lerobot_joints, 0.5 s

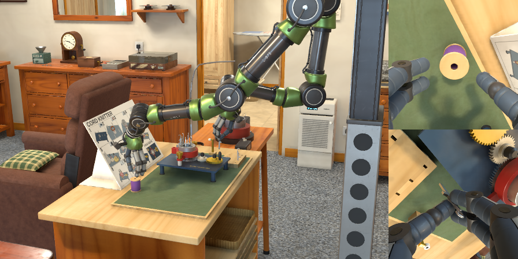R joints -19 -2 105 -22 -112 -38, 476 -124 140, 37 15 -92, 51 79 34, 0, tips 0 -7 145, 12 5 147, -12 4 145. L joints 6 33 48 30 -54 127, 700 248 94, -3 2 -100, 82 -57 -3, 52, tips 0 35 146, 12 -34 147, -12 -34 147. Torso joints 804. Base. Camera -162 1936 795, 33 -90 -28, -94 -34 -1
{"right_j1.pos": -18.8, "right_j2.pos": -2.1, "right_j3.pos": 105.0, "right_j4.pos": -22.4, "right_j5.pos": -111.5, "right_j6.pos": -38.4, "right_grip.pos": 0, "right_thumb_x.pos": 0.0, "right_thumb_y.pos": -6.8, "right_thumb_z.pos": 144.7, "right_index_x.pos": 11.5, "right_index_y.pos": 4.7, "right_index_z.pos": 147.0, "right_middle_x.pos": -11.5, "right_middle_y.pos": 3.5, "right_middle_z.pos": 145.4, "left_j1.pos": 6.4, "left_j2.pos": 33.1, "left_j3.pos": 47.9, "left_j4.pos": 30.1, "left_j5.pos": -54.3, "left_j6.pos": 126.7, "left_grip.pos": 41, "left_thumb_x.pos": 0.0, "left_thumb_y.pos": 34.7, "left_thumb_z.pos": 145.7, "left_index_x.pos": 11.5, "left_index_y.pos": -33.9, "left_index_z.pos": 146.8, "left_middle_x.pos": -11.5, "left_middle_y.pos": -34.0, "left_middle_z.pos": 146.6, "t1.pos": 803.6, "forward.pos": 0.0, "left.pos": 0.0, "turn_left.pos": 0.0}

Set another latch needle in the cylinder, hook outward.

{"right_j1.pos": -17.1, "right_j2.pos": 12.8, "right_j3.pos": 94.9, "right_j4.pos": -21.4, "right_j5.pos": -98.3, "right_j6.pos": -91.9, "right_grip.pos": 0, "right_thumb_x.pos": 0.0, "right_thumb_y.pos": -3.6, "right_thumb_z.pos": 142.9, "right_index_x.pos": 11.5, "right_index_y.pos": -0.5, "right_index_z.pos": 144.9, "right_middle_x.pos": -11.5, "right_middle_y.pos": 2.3, "right_middle_z.pos": 145.1, "left_j1.pos": 6.4, "left_j2.pos": 33.1, "left_j3.pos": 47.9, "left_j4.pos": 30.1, "left_j5.pos": -54.3, "left_j6.pos": 126.7, "left_grip.pos": 41, "left_thumb_x.pos": 0.0, "left_thumb_y.pos": 35.0, "left_thumb_z.pos": 145.7, "left_index_x.pos": 11.5, "left_index_y.pos": -33.9, "left_index_z.pos": 146.8, "left_middle_x.pos": -11.5, "left_middle_y.pos": -34.2, "left_middle_z.pos": 146.5, "t1.pos": 803.6, "forward.pos": 0.0, "left.pos": 0.0, "turn_left.pos": 0.0}
